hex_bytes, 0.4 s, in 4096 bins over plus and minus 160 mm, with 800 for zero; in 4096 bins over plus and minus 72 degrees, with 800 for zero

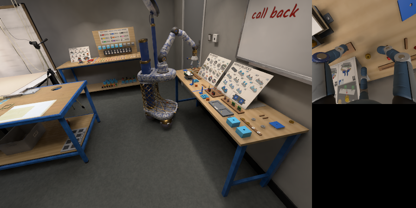R 470 575 1812, 0 100 1, 71 -1 71, 77, tips 0 -53 147, 38 22 147, -36 21 147. Base. Camera 1392, -5 53 85, 100 9 0

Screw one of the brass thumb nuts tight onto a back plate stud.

7119C78FF802800714ACA8008BF8007887BD8018527D4801800800800
